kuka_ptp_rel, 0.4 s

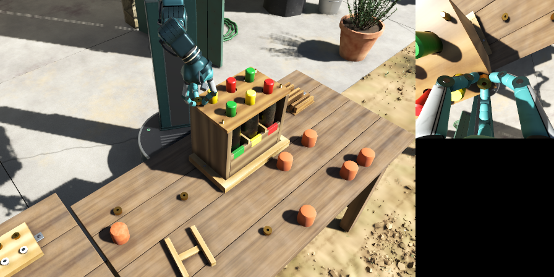R joints 9 43 76 38 -100 123, 613 -13 293, 0 0 -100, -47 -88 0, 23, tips 0 -21 151, 16 9 151, -17 10 151. Torso joints 743. Base. Camera 1495 -174 1037, -68 15 -72, 22 98 0

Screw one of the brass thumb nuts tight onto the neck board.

PTP_REL {A1 -3.93, A2 -5.53, A3 11.08, A4 -21.93, A5 11.73, A6 35.97}
GRIP(7.7)
SET_thumb({thumb_x 0.0, thumb_y -3.6, thumb_z 1.3})
SET_index({index_x 5.6, index_y 3.6, index_z 2.4})
SET_middle({middle_x -5.4, middle_y 3.1, middle_z 2.5})
